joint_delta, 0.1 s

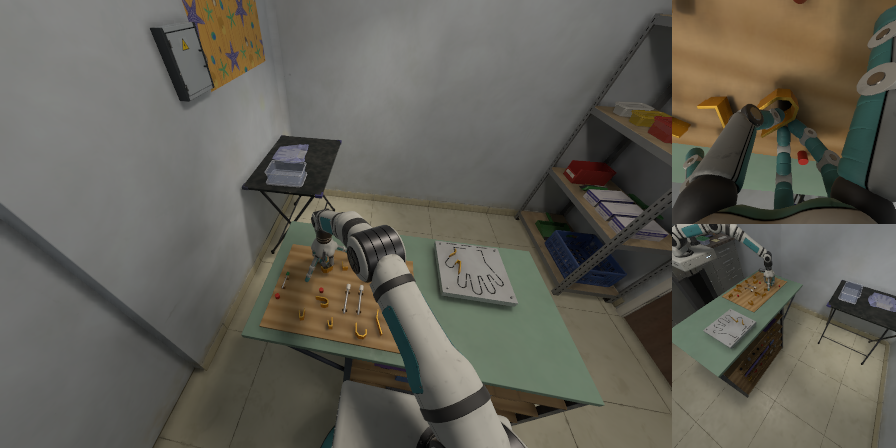R joints -33 69 58 0 53 -16, 643 376 858, 0 0 -100, 66 75 0, 11, tips 0 -13 146, 113 -36 129, 8 11 147, -8 11 146, -113 -37 129. Torso joints 763. Base. Head 11 44. Camera 24 206 1713, 70 14 -70, 20 -98 0

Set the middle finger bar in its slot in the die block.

R500502499500499500492t500505500i500500500m498497500r503497500l500500500 B500500500
